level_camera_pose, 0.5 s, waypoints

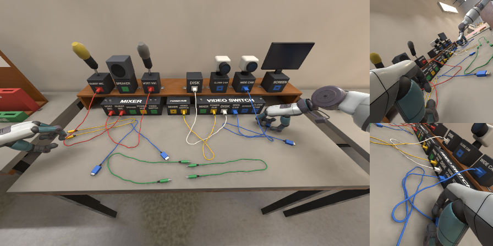R 436 481 446, 0 100 1, -79 0 61, 12, tips 24 35 133, 26 81 135, 8 54 93. L -510 414 304, 39 86 32, -68 50 -54, 9, tips 24 -37 133, 26 -79 136, 8 -54 93. Base. Head 0 45. Camera 481, 0 71 71, 100 0 0
R609620362500600501421500561012t500500500i500500500m500500500 L372604326539586532432550446009t500500500i500500500m500500500 B500500500 E500500

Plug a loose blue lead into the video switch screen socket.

R609620362501600501423500564008t500504500i501496500 L372603326m500500499
